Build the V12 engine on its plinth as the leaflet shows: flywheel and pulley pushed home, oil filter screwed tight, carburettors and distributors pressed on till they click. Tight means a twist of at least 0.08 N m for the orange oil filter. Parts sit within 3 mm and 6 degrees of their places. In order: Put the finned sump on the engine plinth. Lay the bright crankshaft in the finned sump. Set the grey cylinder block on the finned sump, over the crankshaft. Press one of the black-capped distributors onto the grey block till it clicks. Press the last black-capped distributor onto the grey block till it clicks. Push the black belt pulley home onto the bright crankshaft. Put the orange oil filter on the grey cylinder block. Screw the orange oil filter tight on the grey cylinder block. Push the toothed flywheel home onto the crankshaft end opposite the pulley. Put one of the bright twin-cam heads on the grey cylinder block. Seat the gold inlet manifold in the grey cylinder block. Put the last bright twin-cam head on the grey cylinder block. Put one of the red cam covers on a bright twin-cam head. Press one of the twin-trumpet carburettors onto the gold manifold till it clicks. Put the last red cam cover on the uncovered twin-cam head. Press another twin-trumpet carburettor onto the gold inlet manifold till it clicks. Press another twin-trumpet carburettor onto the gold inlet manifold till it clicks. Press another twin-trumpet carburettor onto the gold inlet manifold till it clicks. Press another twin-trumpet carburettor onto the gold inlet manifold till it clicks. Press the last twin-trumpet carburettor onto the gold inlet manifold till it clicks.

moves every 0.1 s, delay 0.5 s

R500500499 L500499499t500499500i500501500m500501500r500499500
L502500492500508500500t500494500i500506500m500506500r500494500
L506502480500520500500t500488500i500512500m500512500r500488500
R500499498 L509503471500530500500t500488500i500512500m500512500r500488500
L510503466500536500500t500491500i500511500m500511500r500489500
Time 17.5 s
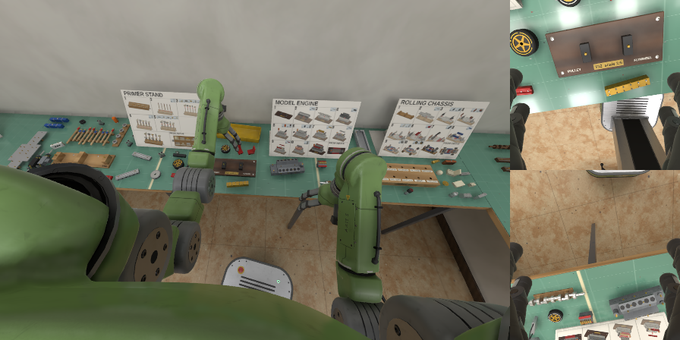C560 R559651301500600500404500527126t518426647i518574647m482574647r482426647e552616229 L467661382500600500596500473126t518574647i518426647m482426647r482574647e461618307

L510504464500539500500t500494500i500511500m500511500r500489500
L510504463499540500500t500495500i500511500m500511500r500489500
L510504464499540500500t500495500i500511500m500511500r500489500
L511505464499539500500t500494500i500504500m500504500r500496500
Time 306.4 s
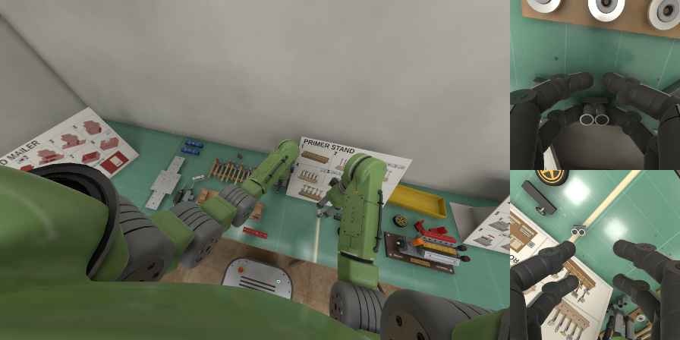C560 R571666309500600499413500451033t519475646i518524647m482525646r482475647e553619235 L533708358500600501517499598000t519510643i518494641m482482646r482517646e487631297

Lt500495498i500505498m500514495r500486495
Lt500488495i500516493m500522491r500478491
hold
hold
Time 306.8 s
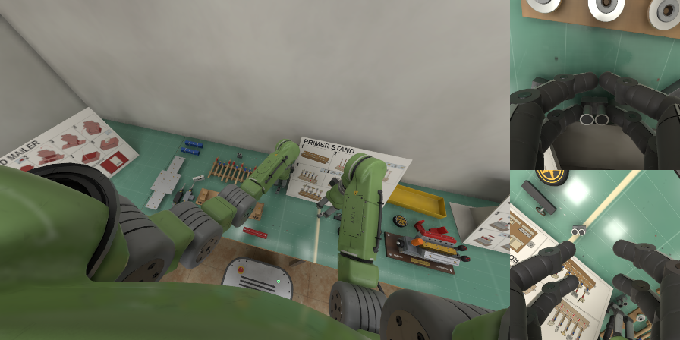C560 R571666309500600499413500451033t519475646i518524647m482525646r482475647e553619235 L533708358500600501517499598009t519515645i518490643m482482646r482518646e487631297

Lt500501500i500500501m500515494r500485494
Lt500508503i500490504m500505498r500495498
Lt500509503i500488504m500502499r500498499
Rt500501500i500499500m500499500r500501500 Lt500506503i500491503m500504499r500497499
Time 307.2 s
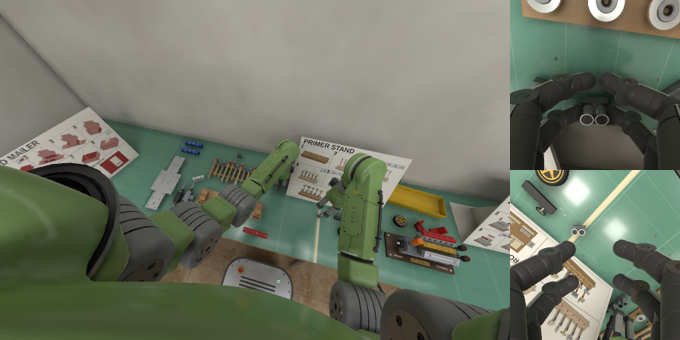C560 R571666309500600499413500451033t519475646i518524647m482525646r482475647e553619235 L533708358500600501517499598000t519509642i518495641m482482646r482517646e487631297

R488505497500496500500t500502499i500497499m500497499r500503499 L498489499t500496499i500504498m500513495r500487495
R473512493500492500500t499500500i500499500m500500501r500501500 L497475499t500488495i500515493m500521491r500479491
R461518490500488500500t500502499i500497499m500497499r500504499 L489469494500491500500i500516493m500521491r500478491
R454521489500486500500t500507498i500490497m500490497r500510497 L477471488500478500500t500493497i500510495
R451522489501485500500t500512496i500483494m500483494r500517494 L467474484499469500500t500501501i500500501m500515495r500485495
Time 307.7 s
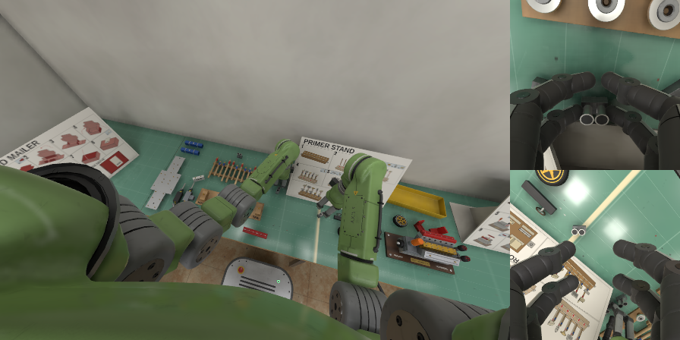C560 R571666309500600499413500451033t519475646i518524647m482525646r482475647e553619235 L533708358500600501517499598012t519516645i518488644m482481646r482518646e487631297

R451523489501484500500t500499501i500502501m500501501r500498501 L462475482499464500500t500508503i500490504m500505499r500495499
R451524489500484501500 L460475482499463501500t500509503i500488505m500502500r500498500
R451523490500485501500 L460476481499463501500t500506502i500491503m500504499r500496499
R452523490500485501500 L461476481499462501500t500496499i500504498m500513495r500487495
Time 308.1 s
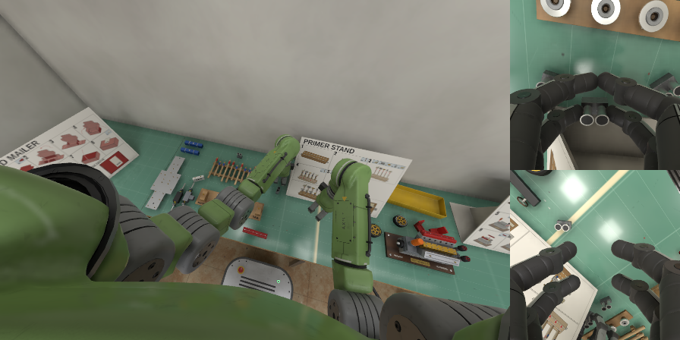C560 R559672306500600499420500440029t518477646i518522646m482523646r482478646e551623230 L530698356500600501508499600000t519508642i518496640m482482645r482517645e482633292

R451523490500484501500 L460476481499462501500t500488496i500516493m500521491r500479491
R452522490501485501500e498506507 L460476482499463500500m500522491r500478491e483495481
R454521490501486501500 L460476481498463500500i500510496m500521491r500479491
R461519491500487502500 L462477482498463501500t500501500i500500501m500515495r500485495
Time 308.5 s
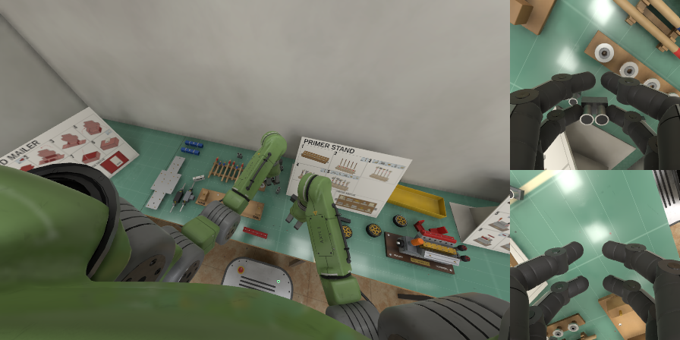C560 R538682302501600499436500423025t518479646i518520646m482520646r482481646e553627227 L514687350500600501457499590012t519516645i518488644m482481646r482518646e473635283

R470515493500490502500 L464478482499465501500t500507503i500490504m500505499r500495499
R482508496500494501500 L469481485499471501500t500509503i500488505m500502500r500498500
R493502498 L476485488499477500500t500506502i500491503m500504499r500496499
L486491492499485500500t500497498i500504498m500513495r500487495
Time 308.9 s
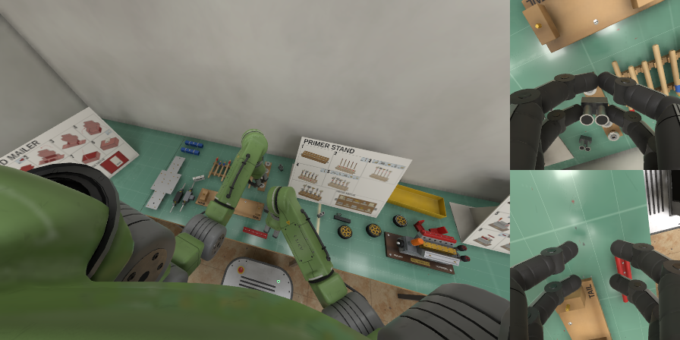C560 R517693298502600500455500411029t518477646i518522646m482522646r482478646e552631231 L497677342500600501416499555000t519508643i518496640m482482646r482517646e464633273

L495496496t500488495i500516493m500521491r500479491
Li500516492m500522490r500478490
L500500499500500501500t500493497i500510495m500521491r500479491
L500500499t500501500i500500501m500515494r500485494
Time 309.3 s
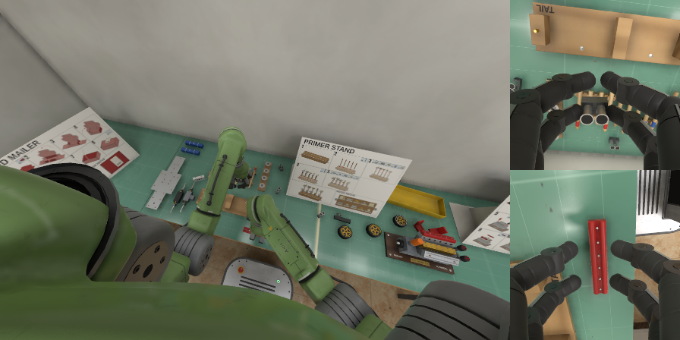C560 R507698296501600499467500406029t518477646i518522646m482522646r482478646e550632233 L484669336500600500401500515008t519514645i518490644m482482646r482518646e460629267

Lt500508503i500490504m500505499r500495499
Lt500509503i500488504m500502499r500498499
R500500499 Lt500506502i500491503m500503499r500497499
R501500499 Lt500496498i500504498m500513495r500487495
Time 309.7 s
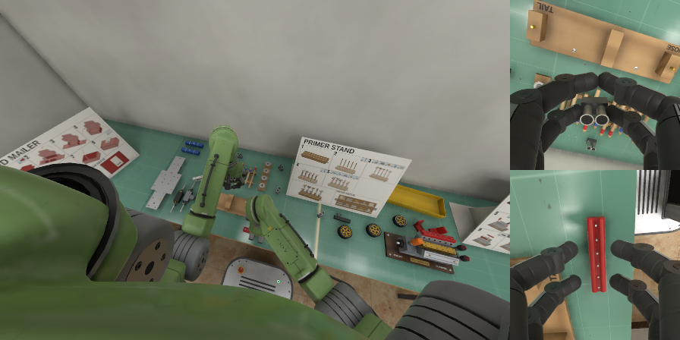C560 R506698296501600499467500406029t518477646i518522646m482522646r482478646e550632233 L480666335500600499400500502000t519508642i518496641m482482646r482517646e459627265

L501499499t500488495i500515493m500521491r500479491
Li500516493m500522491r500478491
Li500510495r500479491
Lt500501501i500500501m500515495r500485495
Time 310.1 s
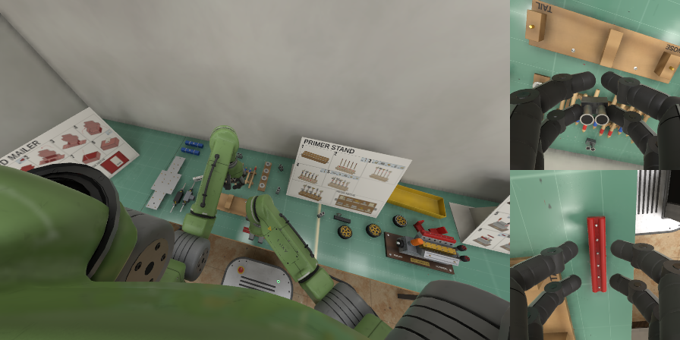C560 R507698296501600499467500406029t518477646i518522646m482522646r482478646e550632233 L480667335499600499400499502012t519516645i518488644m482481646r482518646e459627265

Lt500507503i500490504m500505499r500495499
Lt500509504i500488505m500502500r500498500
Lt500506502i500492503m500504499r500495499
Lt500496499i500505498m500514495r500486495
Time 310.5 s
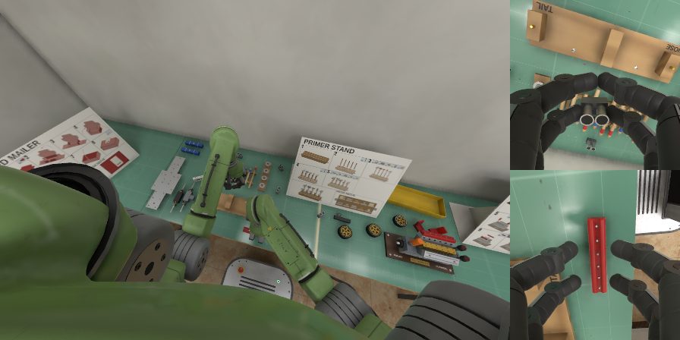C560 R507698296501600499467500406029t518477646i518522646m482522646r482478646e550632233 L481666335499600499400499502000t519508642i518496640m482482645r482517646e459626265

Lt500488495i500516492m500522490r500478490
Li500515493m500522491
Lt500494497i500509496m500521491
Lt500501501i500499501m500514495r500486495
Lt500509503i500489505m500504499r500496499
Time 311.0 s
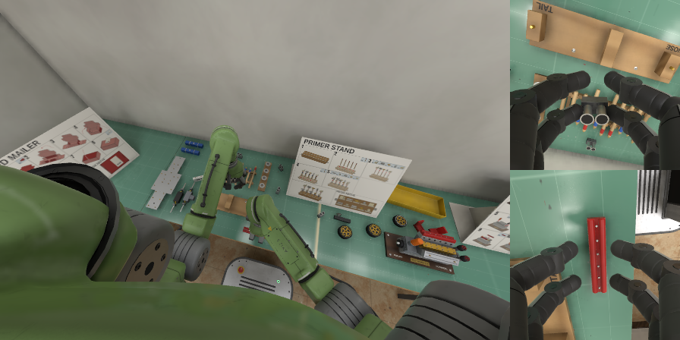C560 R507698296501600499467500406029t518477646i518522646m482522646r482478646e550632233 L481666335499600499400499502014t519516645i518487645m482481646r482518646e459626265

Lt500509503i500488505m500502499r500498499
Lt500504501i500494502m500507497r500493497
Lt500493498i500508497m500516494r500484494
Lt500488495i500516492m500522491r500478491
Lr500479491
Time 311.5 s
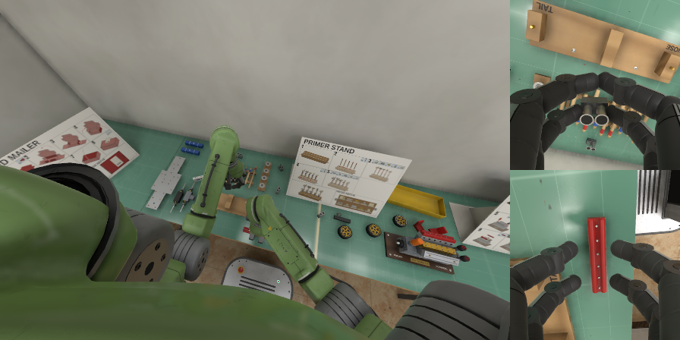C560 R507698296501600499467500406029t518477646i518522646m482522646r482478646e550632233 L481666335499600499400499502000t519509643i518496641m482482646r482517646e459626265

Li500508496
Lt500501500i500500501m500515494r500485494
Lt500508503i500490504m500505499r500495499
Lt500509504i500488505m500502500r500498500
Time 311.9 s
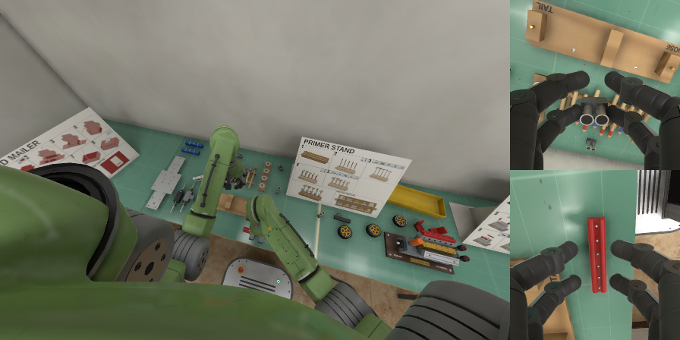C560 R507698296501600499467500406029t518477646i518522646m482522646r482478646e550632233 L481666335499600499400499502005t519512644i518491643m482482645r482518646e459626265

Lt500506502i500492503m500504499r500496499
Lt500496498i500505498m500514495r500486495
Lt500488494i500516492m500522490r500478490
Lt500489496m500522491
Li500509496m500521491r500479491
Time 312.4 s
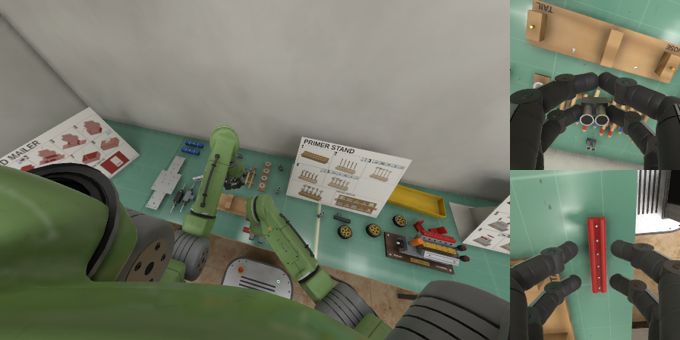C560 R507698296501600499467500406029t518477646i518522646m482522646r482478646e550632233 L481666335499600499400499502000t519510643i518495642m482482646r482518646e459626265

Lt500499500i500503499m500518493r500482493
Lt500506502i500493503m500508497r500492497
Lt500510503i500488504m500502499r500498499
Lt500508503i500489504
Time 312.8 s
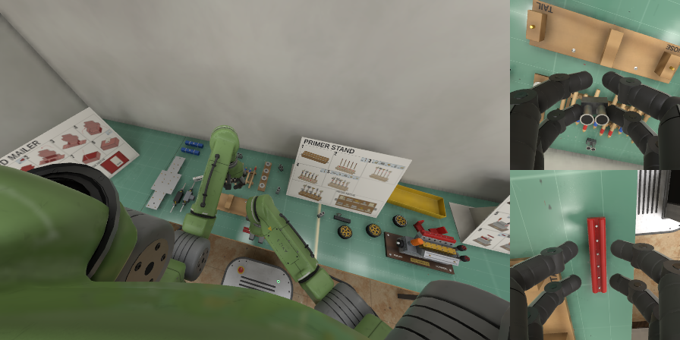C560 R507698296501600499467500406029t518477646i518522646m482522646r482478646e550632233 L481666335499600499400499502002t519511643i518493642m482482646r482518646e459626265

Lt500498500i500501500m500512496r500488496
Lt500489496i500514494m500520492r500480492
Lt500488495i500517493m500522491r500478491
Li500511495
Lt500498499i500503499m500518493r500482493
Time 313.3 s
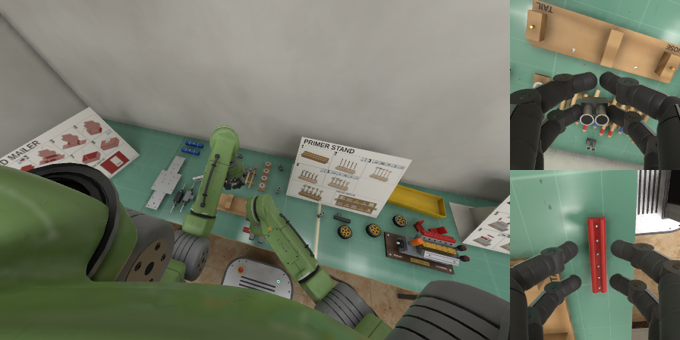C560 R507698296501600499467500406029t518477646i518522646m482522646r482478646e550632233 L481666335499600499400499502010t519515644i518489643m482481646r482518646e459626265

Lt500505502i500493503m500508498r500492498
Lt500509504i500488505m500502500r500498500
Lt500508503i500489504
Lt500501500i500499500m500509497r500491497
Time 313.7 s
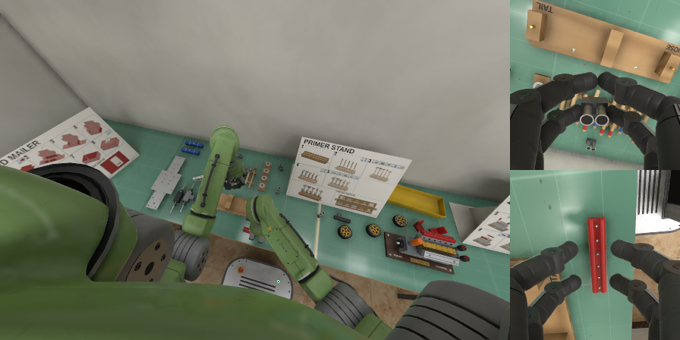C560 R507698296501600499467500406029t518477646i518522646m482522646r482478646e550632233 L481666335499600499400499502000t519508642i518496641m482482645r482517646e459626265

Lt500491496i500512495m500518493r500482493
Lt500488495i500517493m500522491r500478491
Li500513494r500479491
Lt500497499i500504498m500519492r500481492
Lt500504502i500494503m500509497r500491497
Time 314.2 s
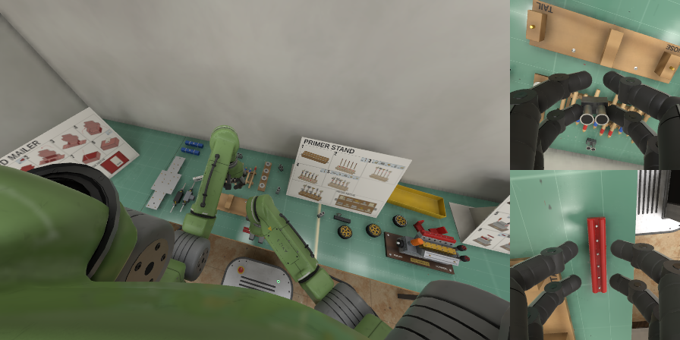C560 R507698296501600499467500406029t518477646i518522646m482522646r482478646e550632233 L481666335499600499400499502014t519516646i518486645m482481646r482518646e459626265

Lt500509503i500488504m500502499r500498499
Lt500508503i500489504
Lt500501500i500498500m500509497r500491497
Lt500491497i500511495m500518493r500482493
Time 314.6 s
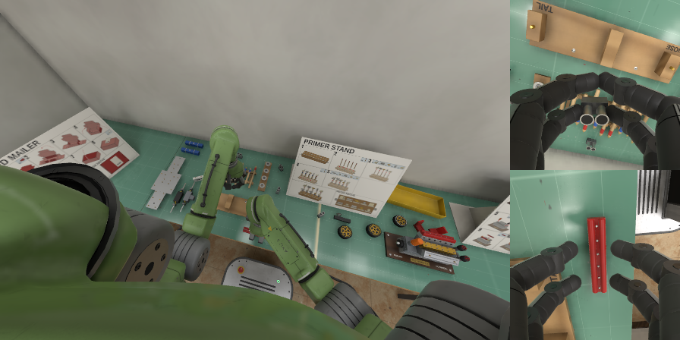C560 R507698296501600499467500406029t518477646i518522646m482522646r482478646e550632233 L481666335499600499400499502000t519509642i518497641m482483646r482517646e459626265

Lt500488495i500516493m500522491r500478491
Lm500521491
R499501499t500497500i500503500m500503500r500497500 Lt500496498i500506497
R494509500 Lt500502501i500498501m500513495r500487495
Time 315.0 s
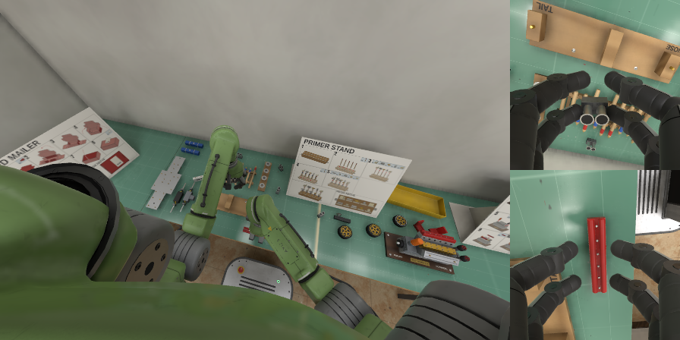C560 R507698296501600499467500406029t518477646i518522646m482522646r482478646e550632233 L481666335499600499400499502014t519516645i518487645m482482646r482518646e459626265

R489519500500499500500t500498500 Lt500509503i500488504m500503499r500497499
R489521501 Li500488504m500502499r500498499
R492519500501499500500 Lt500505502i500493503m500505499r500495499
R496516500 Lt500494498i500507498m500515495r500485495
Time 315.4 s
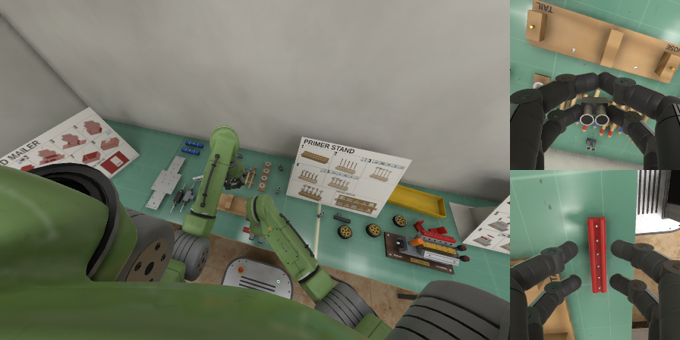C560 R507698296501600499467500406030t518477646i518523646m482522647r482478646e550633233 L481666335499600499400499502000t519508642i518496640m482483646r482517646e459626265

R499514499e500504500 Lt500488495i500517493m500522491r500478491e499491497
R500508499500500501500
Li500509496
Lt500502501i500498501m500513495r500487495
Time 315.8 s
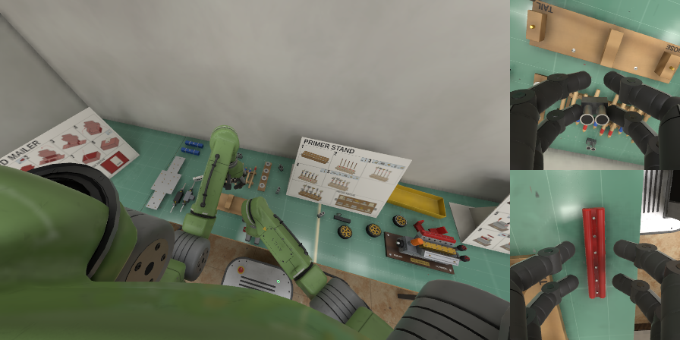C560 R502707297501600499468500405034t518475646i518525646m482525647r482475646e548635236 L481666335499600499400499502014t519516645i518486644m482481646r482519646e459626265

L500499499t500509503i500488504m500503499r500497499
Lt500509503i500488504m500502499
Lt500504502i500494502m500506498r500494498
Lt500494498i500508497m500515494r500485494
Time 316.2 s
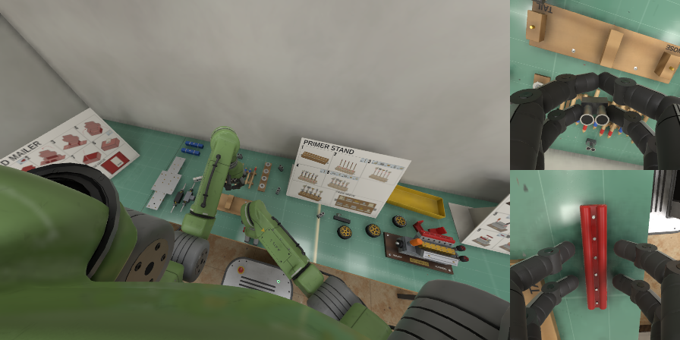C560 R502711297501600499469500405034t518475646i518525646m482525646r482475646e548637237 L481668335499600499400499502000t519508642i518496641m482483646r482517646e459625264

Lt500488495i500517493m500522491r500478491
Li500515494
Li500508496
Rr500500501 Lt500498499i500503498m500519492r500481492
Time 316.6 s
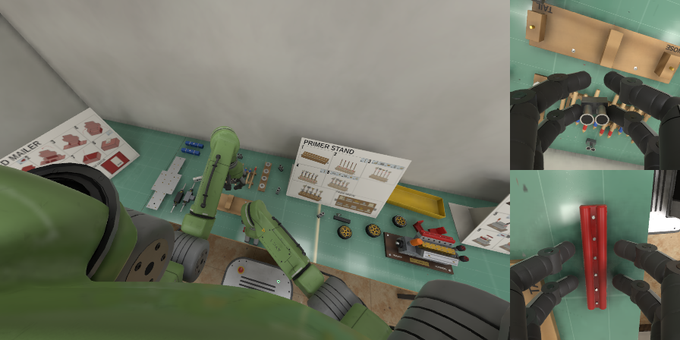C560 R502711297500600500469500405034t518475646i518525646m482525646r482475646e548637236 L481667335499600499400499502013t519516645i518487644m482481646r482518646e459625264

Lt500505502i500493503m500509497r500491497
Lt500509504i500487505m500502500r500498500
Lt500508503
Lt500501500i500499500m500509497r500491497
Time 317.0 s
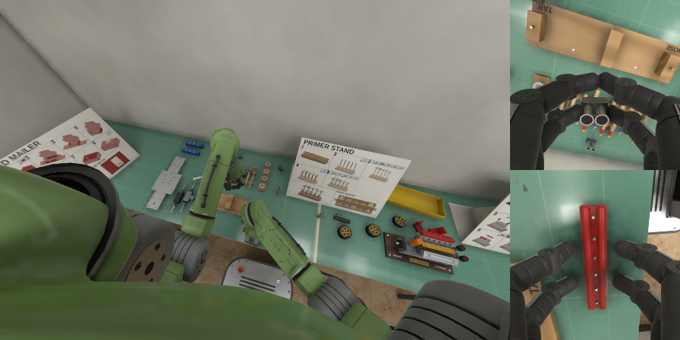C560 R502711297500600500469500405034t518475646i518525646m482525646r482475646e548637236 L481667335499600499400499502000t519509642i518497641m482482645r482517646e459625264

Lt500491497i500512495m500518493r500482493
Rr500499500 Lt500488495i500517492m500522490r500478490
Li500513494m500521491r500479491
Lt500496498i500506497
Lt500502500i500498501m500513495r500487495
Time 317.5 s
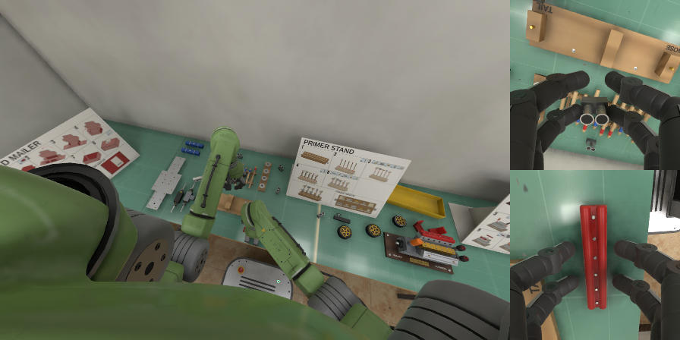C560 R502711297500600500469500405034t518475646i518525646m482525646r482475647e548637236 L481667335499600499400499502015t519516645i518486645m482481646r482518646e459625264

Lt500509503i500488505m500503499r500497499
Lm500502499r500498499
Lt500504502i500493503m500505498r500495498
Lt500494498i500507497m500515495r500485495
Lt500488495i500517492m500522491r500478491
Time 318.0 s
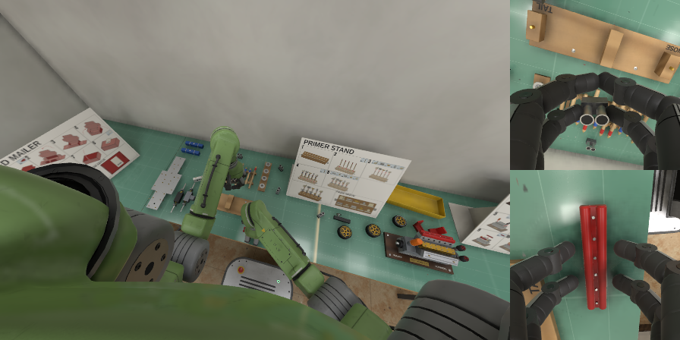C560 R502711297500600500469500405034t518475646i518525646m482525646r482475646e548637236 L481667335499600499400499502000t519509642i518496640m482482646r482517646e459625264

Rr500499501 Li500515493
Lt500495498i500509496
Lt500499500i500502500m500517494r500483494
Lt500506503i500492504m500507498r500493498
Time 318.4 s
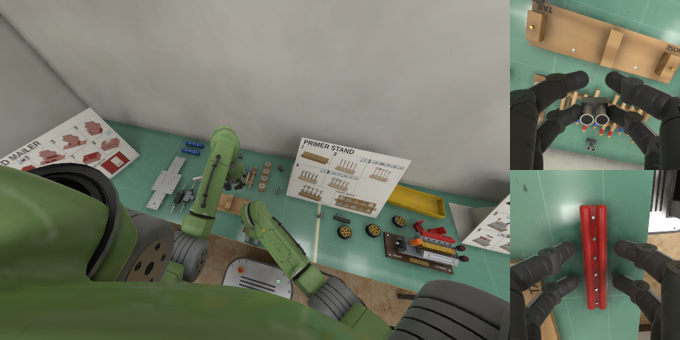C560 R502711297500600500469500405034t518475646i518525646m482525646r482475646e548637236 L481667335499600499400499502011t519515645i518488644m482482645r482518646e459625264

Lt500509504i500488505m500502500r500498500
Lt500506502i500492503m500505499r500495498
Lt500496499i500504498m500514495r500486495
Lt500488495i500515493m500522491r500478491
Lr500479491
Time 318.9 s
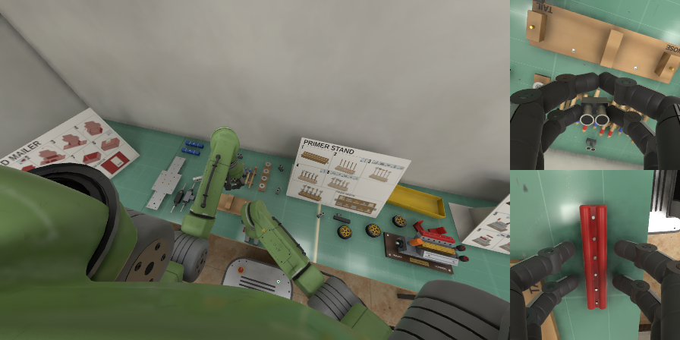C560 R502711297500600500469500405034t518475646i518525646m482525646r482475647e548637236 L481667335499600499400499502000t519509643i518496641m482482645r482518646e459625264

Lt500494497m500521491r500479491
Lt500501500i500501500m500515494r500485494
Lt500507503i500491504m500505499r500495499
Lt500509503i500488504m500502499r500498499
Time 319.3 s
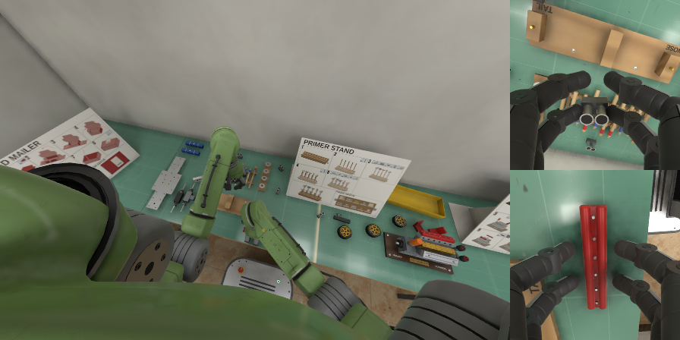C560 R502711297500600500469500405034t518475646i518525646m482525646r482475647e548637236 L481667335499600499400499502007t519513645i518490643m482482646r482518646e459625264

Lt500505501i500492502m500505498r500495498
Rt500502500i500498500m500498500r500502500 Lt500496498i500505498m500514495r500485495
Rt500507500i500493500m500493500r500508500 Lt500488495i500516493m500522491r500478491
Rt500506500i500495500m500495500r500505500
Rt500503499i500494498m500494498r500508498 Lt500494498i500509496
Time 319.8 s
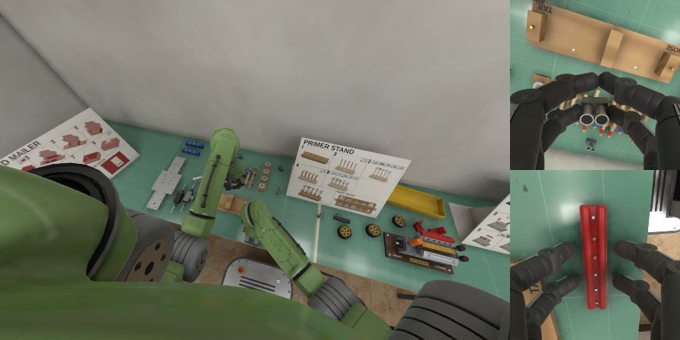C560 R502711297500600500469500405034t518475646i518525646m482525646r482475647e548637236 L481667335499600499400499502003t519512644i518493643m482482646r482518646e459625264

Rt500503499i500494498m500494498r500509498 Lt500502501i500498501m500513495r500487495
R500500498t500503499i500494499m500494499 Lt500509503i500488504m500503499r500497499
Lt500509503i500488504r500498499
Lt500505501i500493502m500506498r500495498
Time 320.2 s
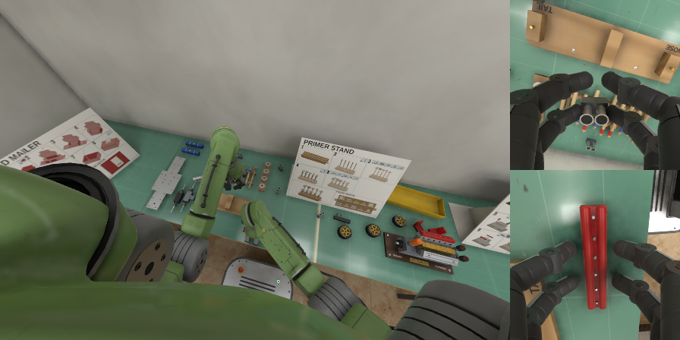C560 R502711297500600500469500405027t518479646i518522647m482522646r482477647e548637236 L481667335499600499400499502000t519509642i518496641m482482646r482517646e459625264

Ri500497499m500496499 Lt500494498i500507497m500515495r500485495
Lt500487495i500517493m500522491r500478491
Lt500489496
Li500509496m500521491
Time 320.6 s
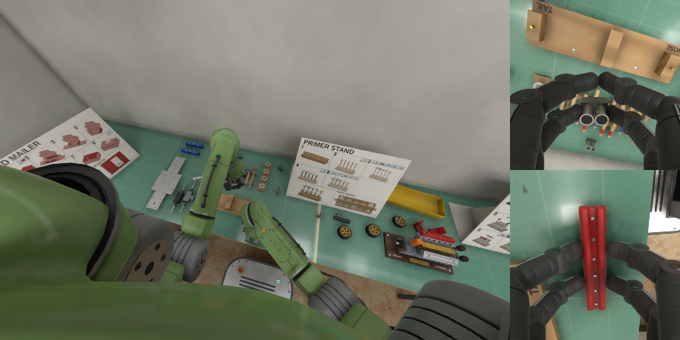C560 R502711297501600500468500405020t518482646i518517645m482518645r482482646e548637236 L481667335499600499400499502001t519511643i518494642m482482646r482518646e459625264

Lt500502501i500498501m500513495r500487495
Lt500509503i500488504m500503499r500497499
Lt500509503i500488505m500502500
Lt500504501i500494502m500506498r500494498
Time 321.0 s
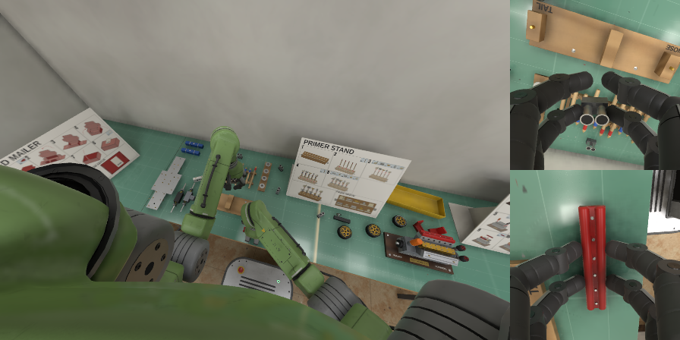C560 R502711297501600499469500405019t518482646i518517646m482517646r482482646e548637236 L481667335499600499400499502001t519510643i518493642m482482646r482518646e459625264

Lt500494498i500508497m500515495r500485495
Lt500488495i500517492m500522490r500478491
hold
Li500508496m500521491
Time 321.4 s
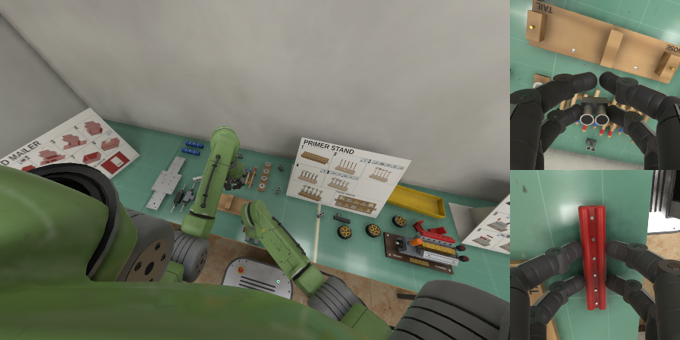C560 R502711297501600499469500405019t518482646i518517646m482517646r482483646e548637236 L481667335499600499400499502006t519513644i518491643m482482646r482518646e459625264

Lt500499500i500501500m500516494r500484494
Lt500507502i500491504m500506498r500494498
Lt500509503i500487505m500502499r500498499
Li500489504
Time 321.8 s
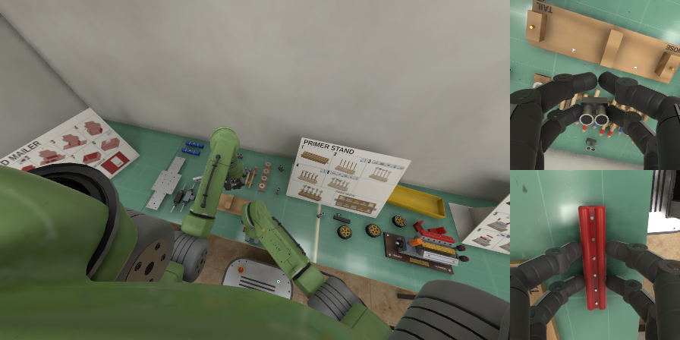C560 R502711297501600499469500405019t518482646i518517646m482517646r482483646e548637236 L481667335499600499400499502000t519509642i518497640m482482646r482517646e459625264

Lt500498500i500503499m500512496r500488496
Lt500489496i500515493m500520492r500480492
Rm500496498 Lt500488495i500517492m500522491r500478491
Li500511495
Lt500499500i500502500m500517494r500483494
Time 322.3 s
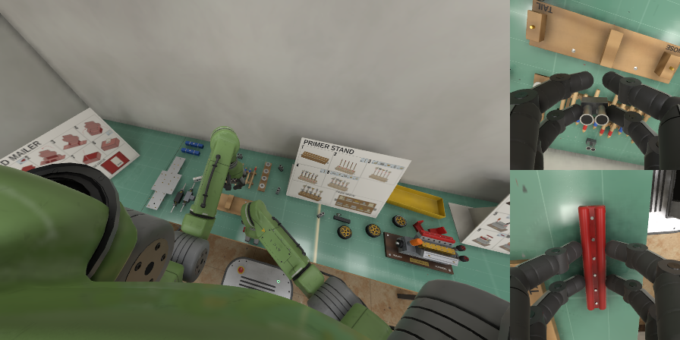C560 R502711297501600499469500405019t518482646i518517646m482517646r482483646e548637236 L481667335499600499400499502011t519515644i518488644m482481646r482518646e459625264

Lt500506503i500492504m500507498r500493498
Lt500509504i500488505m500502500r500498500
hold
R500499499m500496499 L500500499500499500500t500499499i500501499m500511496r500489496
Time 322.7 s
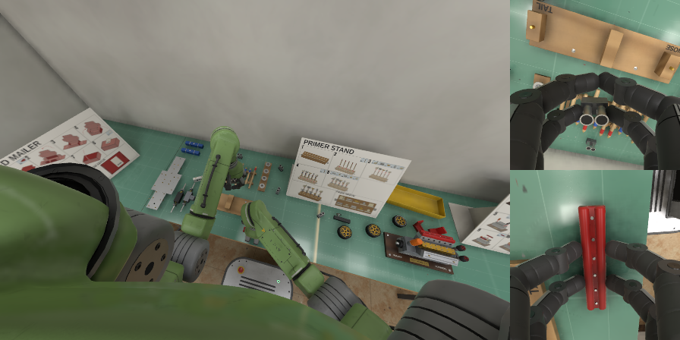C560 R502711297501600499469500405019t518482646i518517646m482517645r482482646e548637236 L481667335499600499400499502000t519508642i518497640m482482645r482517645e459625264

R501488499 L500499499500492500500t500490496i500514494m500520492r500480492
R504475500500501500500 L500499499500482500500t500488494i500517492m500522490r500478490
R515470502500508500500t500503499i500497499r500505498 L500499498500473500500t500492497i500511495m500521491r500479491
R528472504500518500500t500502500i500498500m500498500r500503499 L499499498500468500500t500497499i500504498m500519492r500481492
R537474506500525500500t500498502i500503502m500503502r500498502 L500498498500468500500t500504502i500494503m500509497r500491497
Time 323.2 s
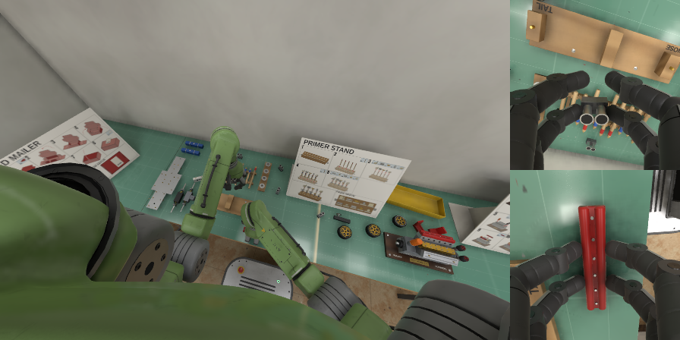C560 R502711297501600499469500405019t518482646i518517646m482517645r482482646e548637236 L481667335499600499400499501014t519516646i518486645m482481646r482518646e459625264

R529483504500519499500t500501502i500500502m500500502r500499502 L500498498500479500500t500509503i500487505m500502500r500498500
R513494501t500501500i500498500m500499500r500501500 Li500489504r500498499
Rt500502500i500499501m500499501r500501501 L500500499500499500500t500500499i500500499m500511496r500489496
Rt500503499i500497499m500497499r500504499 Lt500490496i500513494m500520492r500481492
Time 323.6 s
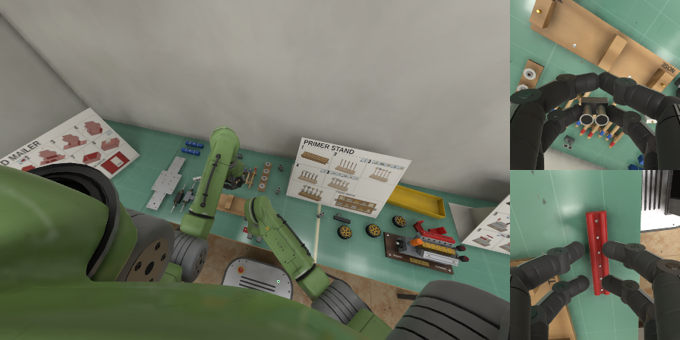C560 R508700298500600500457500410014t518484645i518514645m482514645r482487645e551634233 L480667334500600499406499465000t519509643i518497641m482482646r482517646e459622263

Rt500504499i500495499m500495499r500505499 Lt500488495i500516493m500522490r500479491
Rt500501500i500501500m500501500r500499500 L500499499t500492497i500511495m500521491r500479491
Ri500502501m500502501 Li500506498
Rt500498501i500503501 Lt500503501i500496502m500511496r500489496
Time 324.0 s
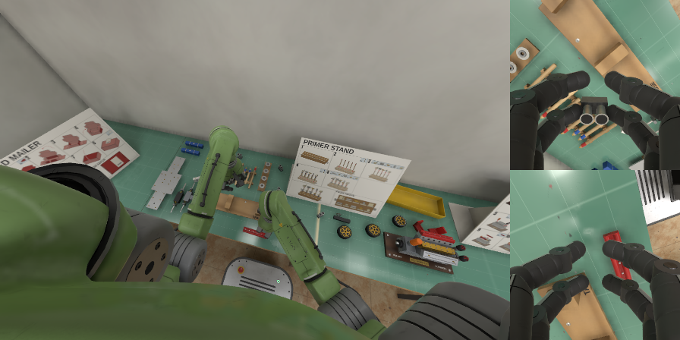C559 R516696299500600500442500418013t518485646i518514646m482514646r482486646e552633231 L480667334500600499414499448014t519517645i518486645m482481646r482518646e458621263

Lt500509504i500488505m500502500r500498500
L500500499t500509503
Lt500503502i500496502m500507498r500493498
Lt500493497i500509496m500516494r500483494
